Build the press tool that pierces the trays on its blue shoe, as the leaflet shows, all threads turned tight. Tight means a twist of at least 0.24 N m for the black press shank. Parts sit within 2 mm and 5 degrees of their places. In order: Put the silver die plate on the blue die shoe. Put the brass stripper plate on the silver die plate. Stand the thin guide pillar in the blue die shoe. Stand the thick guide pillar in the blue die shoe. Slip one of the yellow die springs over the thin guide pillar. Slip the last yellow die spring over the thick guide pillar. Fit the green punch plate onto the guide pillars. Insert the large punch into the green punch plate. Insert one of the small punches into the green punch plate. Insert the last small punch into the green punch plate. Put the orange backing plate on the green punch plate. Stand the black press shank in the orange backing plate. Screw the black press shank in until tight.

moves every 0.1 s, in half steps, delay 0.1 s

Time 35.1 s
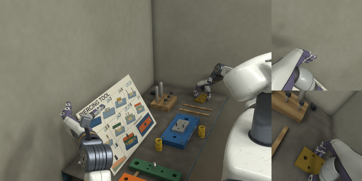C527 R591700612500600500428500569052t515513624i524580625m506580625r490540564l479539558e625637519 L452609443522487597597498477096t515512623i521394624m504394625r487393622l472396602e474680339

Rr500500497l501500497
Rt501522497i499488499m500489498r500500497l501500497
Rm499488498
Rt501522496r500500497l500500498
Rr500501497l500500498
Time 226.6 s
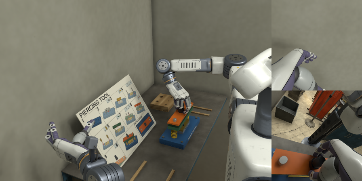C527 R546669531500600500565501424037t515520625i523572625m506573625r490540566l478539559e605619534 L447609417496487599600498504096t515512623i521394624m504394625r487393622l472396602e495680322

R500500500500488500500
R500500500500488500500
hold
R500500500500496500500
R500500500
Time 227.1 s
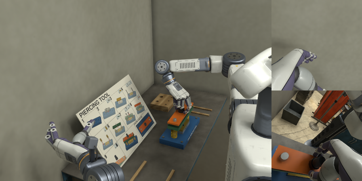C527 R546669531500600500571501430037t515520625i523572625m506573625r490540566l478539559e604618534 L447609417496487599600498504096t515512623i521394624m504394625r487393622l472396602e495680322

hold
hold
R499500501500506500500t500505500i500495500m500490500e499490499
R499500501500516500500e500482497
R499500501500544500500t500505500i500495500m500495500e514452488
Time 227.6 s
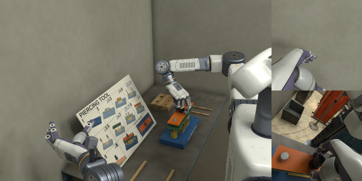C527 R546669531500600501568500427029t515524625i523569625m506567626r490540566l478539559e604616534 L447609417496487599600498504096t515512623i521394624m504394625r487393622l472396602e495680322

R500500500500572500500t500505500i500495500m500501500e526438481
R501498501500590500500t500502499i500499499m500498499
R501500501500596500500t501513496i499493498m500491497r500500498l501500499
R500500500500600503500t502517495i499492497m500489496r500500497l501500497
R501498501501602501500t502519494i499490497m499488495
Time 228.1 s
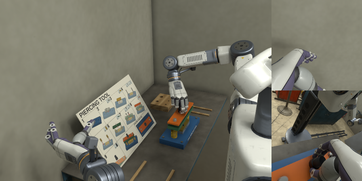C527 R546670531500600501490501401024t515528624i524566625m507567625r490540564l479539558e614601527 L447609417496487599600498504096t515512623i521394624m504394625r487393622l472396602e495680322

R501498501501602501500t502522493i498489497m499486495r500500497l501500497e574474460
R501498501501602501500r500500497e587504461
R501498501500604503500t503524491i498488496m499485494l500500498e590508456
R501498501500604503500t502521493i499489497m499487495r500500497l500500498e580496449
R500498500500602500500t502523492i499488496m500485494l500500498
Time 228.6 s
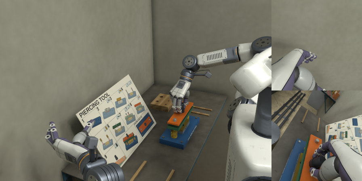C527 R546670531500600500415500447023t516528624i524566625m506566626r490540560l479539554e633598516 L447609417496487599600498504096t515512623i521394624m504394625r487393622l472396602e495679322

R501498499500602500500t502525491i498487496m500484493r500501497l500501498e540448438
R501498499503600500500l500501498
R501498499503596500500t501524492m499485494r500501498
R500498497501576501500t501522492i498488496m499486494r500501499l500501499
R499498499501540501500t501521493i498488497r500501499l500501499
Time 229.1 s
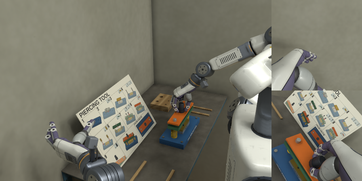C527 R546670531499600500403499523023t515528624i524566625m506566626r490541557l478541552e632576501 L447610417496487599600498504096t515512623i521394624m504394625r487393622l472396602e495680322

Rt501521493i499489497r500501499
Rt501515496i499493498m500490496r499501499l500501499
Rt501513496i499494498r499501499
Rt500511497i499495498m500492497
R500498500501494499500t500505499i500498500m500497499r501500500e511514505
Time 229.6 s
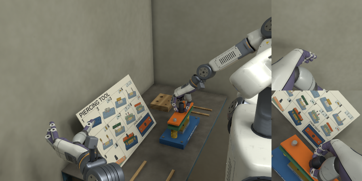C527 R546670531500600501403499524024t515527624i524566625m506566626r490542556l478542551e630573499 L447609417496487599600498504096t515512623i521394624m504394625r487393622l472396602e495680322

R500498500500486500500t500499500i500501500m500501500l500499500e527534515
R500498500500468500500t500498500i500503500m500503500e552576530
R500500500500448500500t500496500i500505500m500505500
R499502501499436499500t499494500i500506500m500506500r499500503l501499503
R499502501500422497500i500504500m500504500r499499504e511600555
